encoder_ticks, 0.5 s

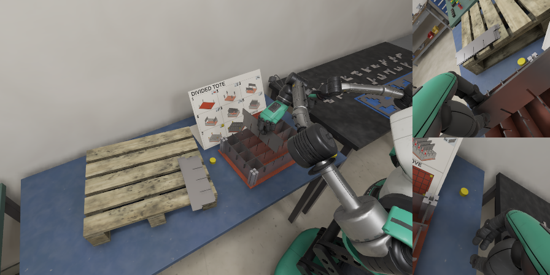R joints 110 71 -89 117 -117 90 -102, 529 -308 145, -7 3 -100, 84 -54 -7, 13, tips 15 33 125, 24 61 125, 7 61 125, -10 40 66, -21 39 60. L joints 131 -4 -112 61 101 -113 130, 556 12 212, -7 2 -100, -22 -98 0, 0, tips 15 -40 124, 23 -54 125, 6 -53 124, -10 -43 56, -22 -42 51. Torso joints 163. Base. Camera 247 643 858, 50 -48 -72, -69 -72 -1
3304,2851,1041,3376,722,3071,882,13,15,33,125,24,61,125,7,61,125,-10,40,66,-21,39,60,3542,2006,776,2745,3195,757,3525,0,15,-40,124,23,-54,125,6,-53,124,-10,-43,56,-22,-42,51,163,0,0,2048

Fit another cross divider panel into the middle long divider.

3305,2853,1041,3379,722,3072,883,13,15,33,125,24,61,125,7,61,125,-10,40,66,-21,39,60,3463,2006,820,2763,3097,745,3537,0,14,-55,118,22,-46,122,5,-47,122,-11,-42,56,-21,-41,52,163,0,0,2048
